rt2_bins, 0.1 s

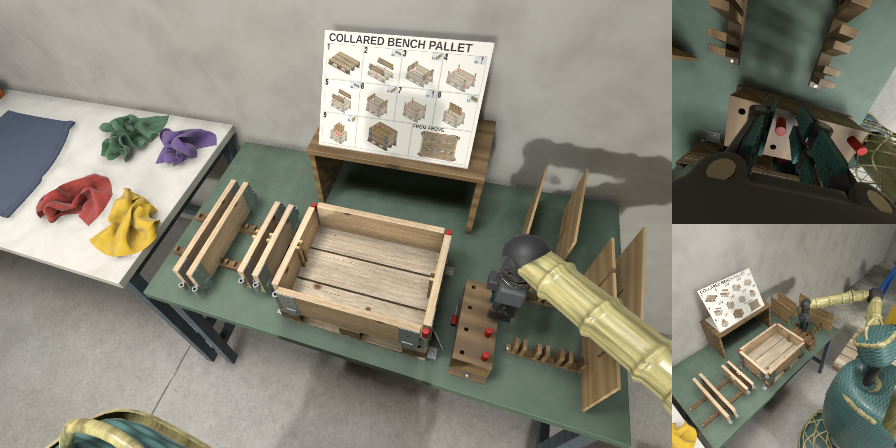R 623 -427 116, 0 0 -100, -99 13 0, 28. Base. Camera 139 -233 1062, 57 22 -79, 22 -97 -11

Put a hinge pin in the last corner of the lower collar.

0 128 128 127 128 128 128 191 128 128 128
